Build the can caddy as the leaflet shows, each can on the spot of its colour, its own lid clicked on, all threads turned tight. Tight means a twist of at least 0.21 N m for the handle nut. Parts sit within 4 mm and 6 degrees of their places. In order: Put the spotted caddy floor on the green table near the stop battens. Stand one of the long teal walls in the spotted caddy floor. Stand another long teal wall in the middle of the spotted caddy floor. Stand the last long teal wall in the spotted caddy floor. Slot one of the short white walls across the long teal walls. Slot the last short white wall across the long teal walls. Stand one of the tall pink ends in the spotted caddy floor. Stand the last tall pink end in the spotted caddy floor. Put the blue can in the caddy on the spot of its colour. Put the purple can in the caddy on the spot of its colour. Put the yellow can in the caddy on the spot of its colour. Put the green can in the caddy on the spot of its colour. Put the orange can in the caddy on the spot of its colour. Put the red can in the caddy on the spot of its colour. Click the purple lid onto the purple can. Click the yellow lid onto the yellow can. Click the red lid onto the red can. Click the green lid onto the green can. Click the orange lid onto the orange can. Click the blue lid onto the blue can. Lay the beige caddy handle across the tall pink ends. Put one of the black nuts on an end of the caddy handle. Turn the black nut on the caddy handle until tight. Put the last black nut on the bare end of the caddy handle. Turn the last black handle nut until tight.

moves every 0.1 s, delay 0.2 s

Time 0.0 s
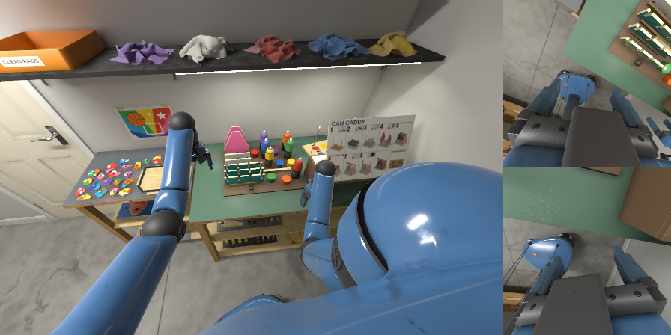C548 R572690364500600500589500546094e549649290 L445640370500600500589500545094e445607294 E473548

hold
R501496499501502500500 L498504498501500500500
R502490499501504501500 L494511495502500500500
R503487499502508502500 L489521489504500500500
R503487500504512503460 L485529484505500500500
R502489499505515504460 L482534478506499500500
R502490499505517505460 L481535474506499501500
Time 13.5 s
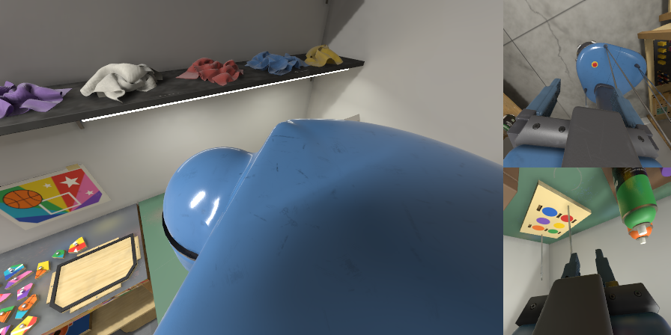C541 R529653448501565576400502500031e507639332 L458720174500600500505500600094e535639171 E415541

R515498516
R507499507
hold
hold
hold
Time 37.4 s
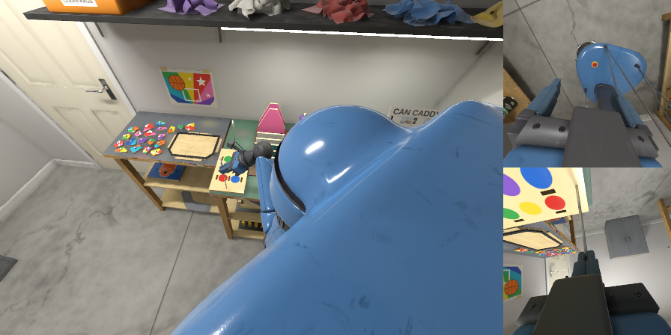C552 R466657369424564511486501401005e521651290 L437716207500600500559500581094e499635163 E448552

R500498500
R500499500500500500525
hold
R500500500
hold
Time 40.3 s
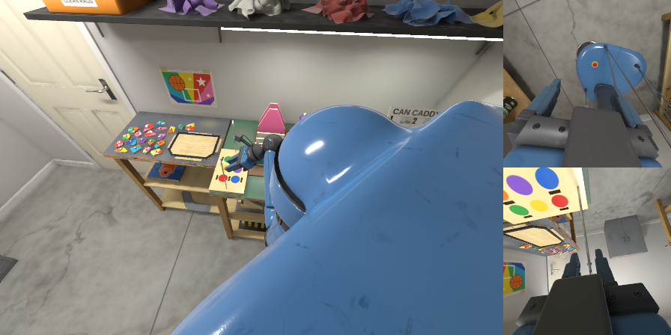C552 R474648368424565511486500401030e522651293 L436716208500600500559500581094e499635163 E448552

R500474500e500479502 L500474500e501479499
R500475500e500479502 L500475500e501479499
R500479500e500480500 L500480500e500480500
R500481500e500480499 L500482500e500481500
R500481500e500480499 L500480500e500480500
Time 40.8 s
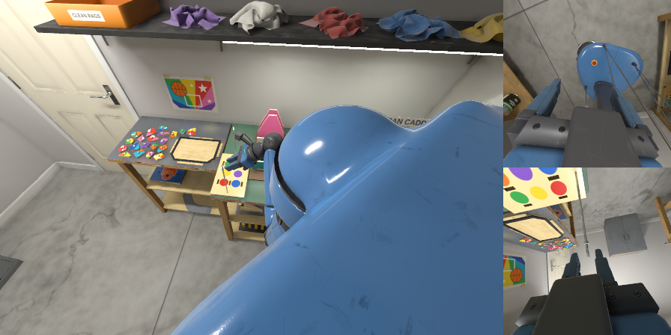C552 R474646368424565511486500401030e522652294 L436714208500600500559500581094e499635163 E448552

R500480500e500480499 L500479500e500480500
R500483500e500480498 L500483500e500481501
R500489500e500484496 L500490500e499484501
hold
hold
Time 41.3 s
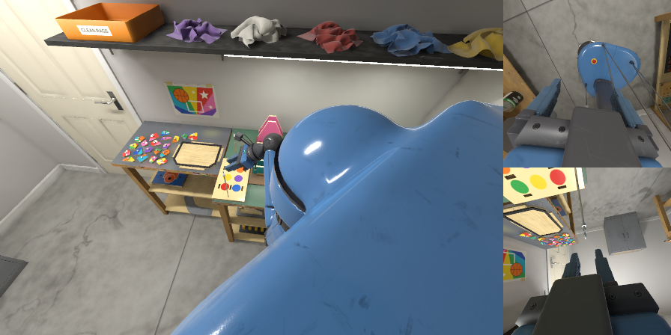C552 R474648368424565511486501401030e522652294 L437715208500600500559500581094e499635163 E448552

hold
hold
hold
B500498499
B500492497
B500483495
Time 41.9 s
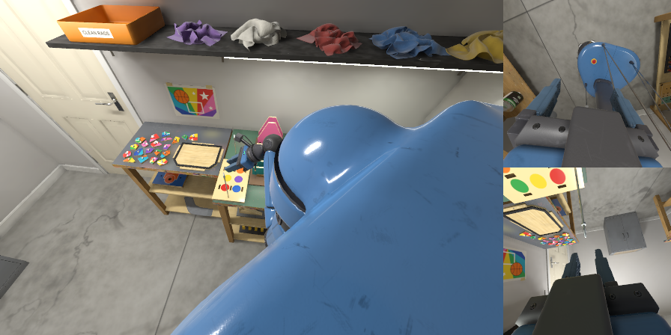C552 R474648368424565511486501401030e522651293 L437716208500600500559500581094e499635163 E448552

B501473492
B501464489
B501458486
B500454485
B500452484
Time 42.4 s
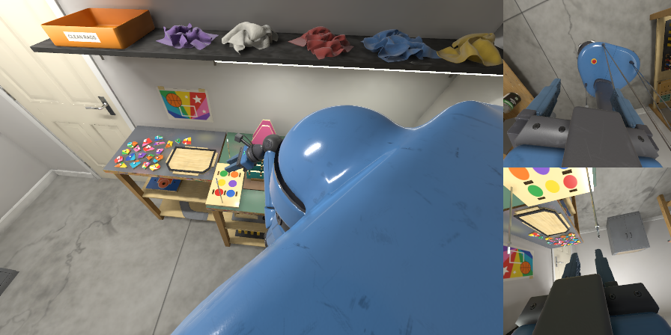C552 R475648369425565511486501401030e525651296 L437716208500600500559500581094e501635166 E448552

B500451484
B501453484
B501457486
B501462487
B500468489
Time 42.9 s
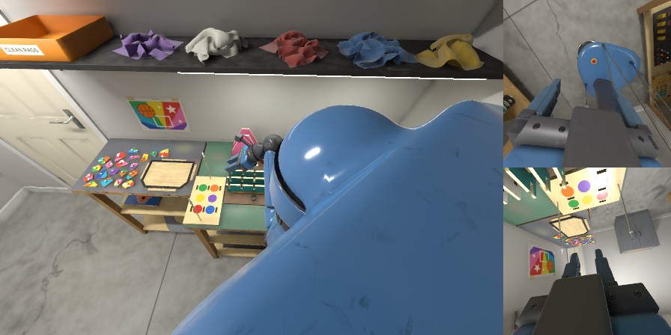C552 R474648368424564511486500401030e523651295 L436716208500600500559500581094e499635165 E448552

B500476492
B500485495
hold
hold
hold
